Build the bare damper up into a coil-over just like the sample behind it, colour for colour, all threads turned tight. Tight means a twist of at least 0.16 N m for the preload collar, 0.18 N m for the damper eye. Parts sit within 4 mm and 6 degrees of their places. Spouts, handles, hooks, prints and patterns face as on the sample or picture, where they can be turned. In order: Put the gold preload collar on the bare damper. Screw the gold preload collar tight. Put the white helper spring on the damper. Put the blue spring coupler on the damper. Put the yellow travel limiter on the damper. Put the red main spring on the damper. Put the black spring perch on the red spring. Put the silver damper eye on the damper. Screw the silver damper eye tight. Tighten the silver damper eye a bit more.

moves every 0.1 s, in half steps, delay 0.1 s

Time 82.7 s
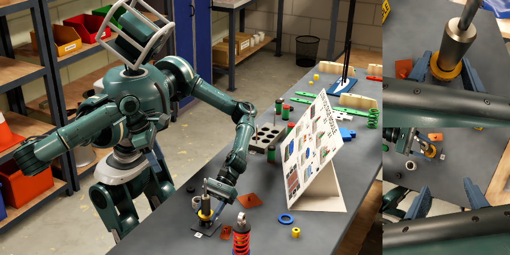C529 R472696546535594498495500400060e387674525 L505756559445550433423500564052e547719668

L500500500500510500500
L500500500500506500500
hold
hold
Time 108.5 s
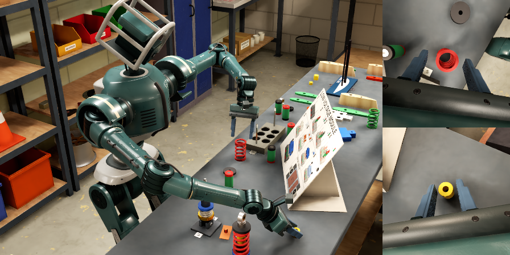C529 R580767548570570515520500402027e470702539 L545743667489594467405500531064e525685754

hold
hold
R500500500500500500496
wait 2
R493478502
R484454503500498500500
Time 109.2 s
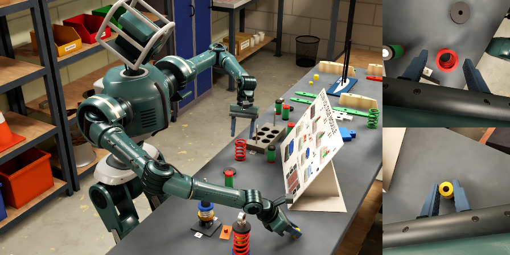C529 R579765548570570515520500402024e469701538 L545743667489594467405500531064e525685754

R469428505500494500500
R453416510500492500500
R444410511500490500500
R435414513500490500500
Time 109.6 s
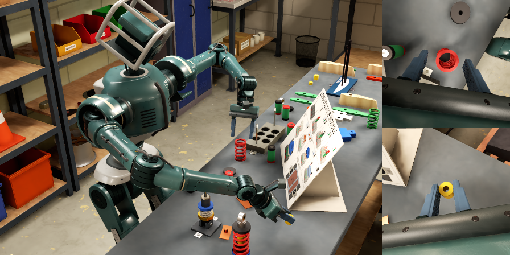C529 R571748549570569518525500403024e460688529 L545743667489594467405500531064e525685754

R430418515500490500500e434442464
R426422516502490501500e428446469
R422428515502490501500
R417432515500490500500
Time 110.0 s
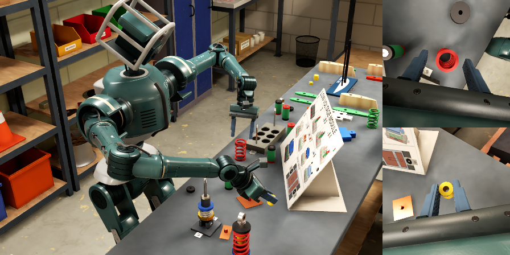C529 R557733552569569522531500405024e449679524 L545743667489594467405500531064e525686754

R413436516500490500500
R412442518499490502500
R408448517499488502500
R404454518500488500500
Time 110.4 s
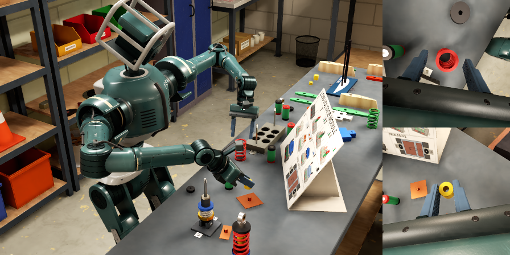C529 R536719555567570527538499408024e427673518 L545743667489594467405500531064e525686754

R400464518502490501500
R400474518502490501500
R422486515500492500500e423504505
R448496511500494500500e452504506
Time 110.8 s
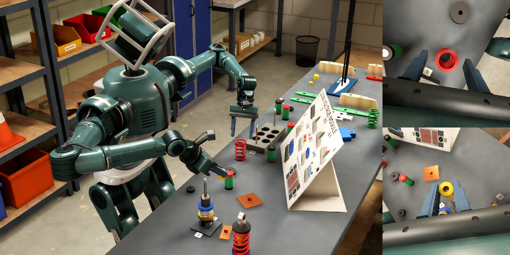C529 R518713558565569531543500410024e412675518 L545743667489594467405500531064e525686754

R475500507
hold
hold
hold
R486502504 L496518501
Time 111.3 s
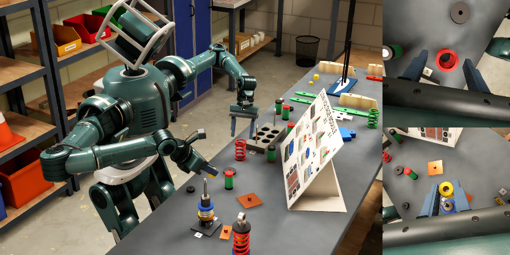C529 R513713559564569532545500411024e405675519 L545743667489594467405500531064e525685754

R472504508 L490538499
R470506507 L490554499
R479510506 L497556501500500500495
R488514505 L501542503
